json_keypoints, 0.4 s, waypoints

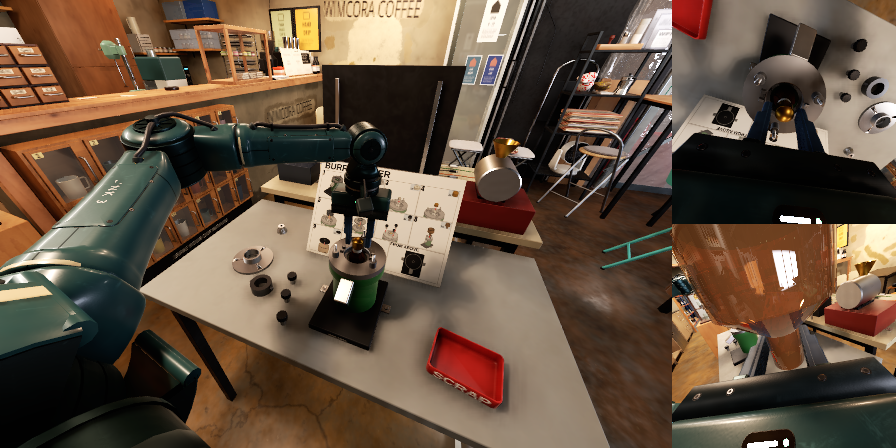R 553 -301 276, 41 91 1, 91 -41 0, 42. L 495 198 203, 0 0 -100, -22 98 0, 33. Base. Head 29 35. Camera 107 42 532, 72 39 -57, 48 -88 0
{"right": {"points": [503.6, -410.8, 274.3, 524.6, -288.7, 275.7, 580.9, -314.0, 275.7]}, "left": {"points": [495.0, 197.9, 322.6, 488.8, 223.8, 202.7, 500.6, 172.4, 202.6]}, "base": [0.0, 0.0, 0.000], "head": [0.501, 0.606]}

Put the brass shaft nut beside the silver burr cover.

{"right": {"points": [503.5, -410.7, 274.7, 529.0, -290.6, 276.2, 576.2, -311.8, 276.2]}, "left": {"points": [495.0, 197.6, 323.2, 499.6, 214.6, 203.3, 489.9, 181.2, 203.2]}, "head": [0.499, 0.605]}
